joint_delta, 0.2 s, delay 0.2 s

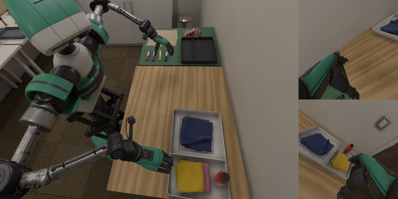R joints 86 92 -78 122 70 -59 38, 469 -354 234, 1 3 -100, 100 -2 1, 96, tips 15 -12 123, 21 105 124, 4 106 126, -13 106 122, -28 104 103. L joints 50 106 -58 128 73 -32 37, 429 356 185, 7 -14 -99, -100 4 -7, 96, tips 15 12 123, 21 -105 124, 4 -106 125, -13 -107 122, -27 -101 104. Torso joints 250. Base. Camera 530 -493 876, -17 55 -82, 98 15 -10

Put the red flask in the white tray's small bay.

R501508505510516491462499t500500500i500501500m500500500r500501500l500500500 Lt500500500i500500500m500500500r500500500l499497498 B500500500
